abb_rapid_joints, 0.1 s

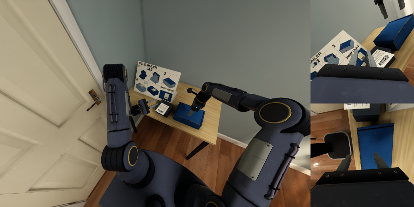R joints -12 54 11 75 -17 60 121, 529 -1 168, -9 21 -97, 99 -1 -10, 70. L joints 21 50 -25 121 -68 -87 139, 485 260 168, 84 -53 -9, -44 -59 -68, 25. Torso joints 576. Base. Camera 41 35 783, 55 28 -79, 45 -89 0
T_ROB_R: MoveAbsJ [-12.1,54.1,11.0,75.4,-16.8,59.8,121.1], vmax, fine, tool0;
T_ROB_R: g_MoveTo 70.5;
T_ROB_L: MoveAbsJ [20.7,49.6,-25.3,120.5,-67.6,-87.1,138.7], vmax, fine, tool0;
T_ROB_L: g_MoveTo 25.1;
Set_torso [575.9];
Set_base [0.0,0.0,0.0];

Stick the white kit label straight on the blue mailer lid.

T_ROB_L: MoveAbsJ [23.2,53.7,-28.5,116.7,-73.5,-92.7,130.7], vmax, fine, tool0;
